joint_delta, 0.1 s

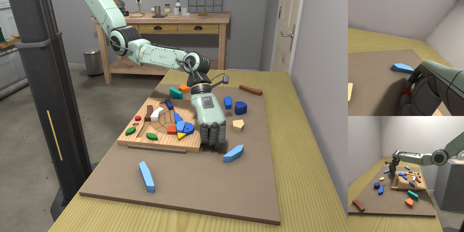R joints 45 36 55 -27 -61 45, 549 -558 19, 0 -4 -100, 12 -99 4, 6, tips 23 37 128, 24 72 130, 8 52 84, -13 49 75. Torso joints 730. Base. Camera 390 -1269 509, 5 88 -47, 100 -7 -4

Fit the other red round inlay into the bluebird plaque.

R500500500500500500494t500504499i501494498m500500496r500500497 B500500500
